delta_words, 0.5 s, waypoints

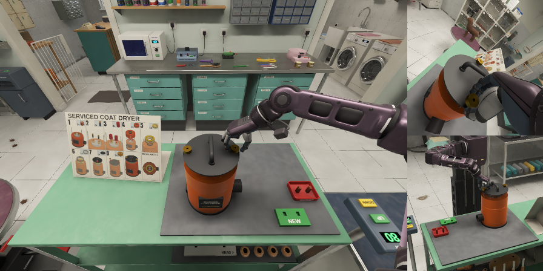R 99 369 356, 1 100 0, -98 1 21, 27, tips 12 19 104, 20 59 105, 6 59 106, -9 34 55, -18 33 50. Base. Camera 653, 0 66 75, 100 0 0

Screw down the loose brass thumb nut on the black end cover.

R left 2 down 1 away 1 ccw 6 close 22t501517496i499490498m499490497r500500498l500500498 B500500500
